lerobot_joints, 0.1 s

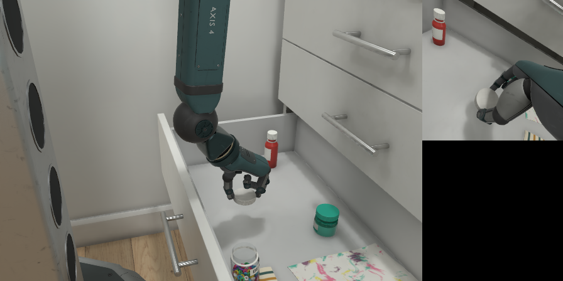R joints 79 91 95 -43 22, 170 -445 77, 23 1 -97, -12 -99 -4, 27, tips 15 18 124, 15 75 125, 6 45 64. Torso joints 496. Camera -465 -206 554, 86 -23 -46, -26 -97 -1
{"j1.pos": 79.5, "j2.pos": 90.7, "j3.pos": 95.4, "j4.pos": -42.6, "j5.pos": 21.9, "grip.pos": 28, "thumb_x.pos": 15.3, "thumb_y.pos": 17.9, "thumb_z.pos": 124.4, "index_x.pos": 15.4, "index_y.pos": 75.4, "index_z.pos": 125.2, "middle_x.pos": 6.1, "middle_y.pos": 44.9, "middle_z.pos": 63.5, "t1.pos": 495.7}

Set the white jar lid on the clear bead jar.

{"j1.pos": 85.7, "j2.pos": 87.8, "j3.pos": 102.3, "j4.pos": -46.7, "j5.pos": 22.1, "grip.pos": 12, "thumb_x.pos": 15.2, "thumb_y.pos": 25.7, "thumb_z.pos": 123.5, "index_x.pos": 16.2, "index_y.pos": 66.7, "index_z.pos": 123.9, "middle_x.pos": 6.1, "middle_y.pos": 44.9, "middle_z.pos": 63.4, "t1.pos": 495.7}
